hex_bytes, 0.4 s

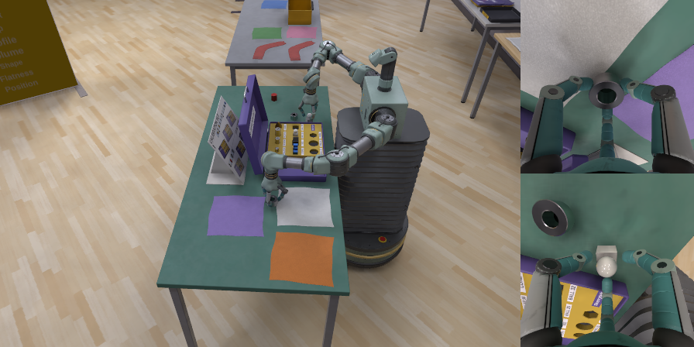R 247 1304 2014, 0 100 0, 97 0 -24, 50, tips 0 -33 146, 29 17 147, -29 17 146. L 8 1327 1334, 0 100 0, -33 0 -94, 46, tips 0 30 146, 27 -16 146, -27 -16 146. Base. Camera 1354, -2 66 75, 100 4 0

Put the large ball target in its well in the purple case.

800800800800800800C1980083E8007D37EC80082C7E9800800800800800800800C7A800800800800800800800800800800800800
